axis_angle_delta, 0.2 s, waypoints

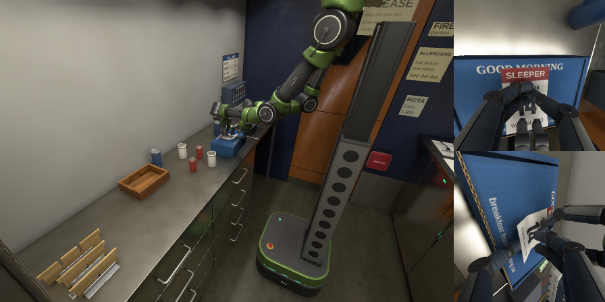R 525 -10 985, 67 -15 -73, 74 4 67, 17, tips 0 -19 145, 12 15 147, -12 15 147. L 586 -11 975, 1 -21 -98, -5 -98 21, 0, tips 0 3 143, 12 -2 145, -12 -1 145. Base. Camera 36 1093 1580, 38 -77 -51, -89 -45 2

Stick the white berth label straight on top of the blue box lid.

right position: -0.2 -0.1 0.0; rotation: -0.25 0.96 -0.14 0.1; gripper: 1.6; thumb: 0.0 0.1 0.0; index: 0.0 0.0 0.0; middle: 0.0 0.0 0.0
left position: -0.1 0.1 -1.0; rotation: 0.92 0.35 0.19 0.5; thumb: 0.0 -1.2 -0.5; index: 0.0 0.7 -0.3; middle: 0.0 0.8 -0.3
base: 0.0 0.0 0.0
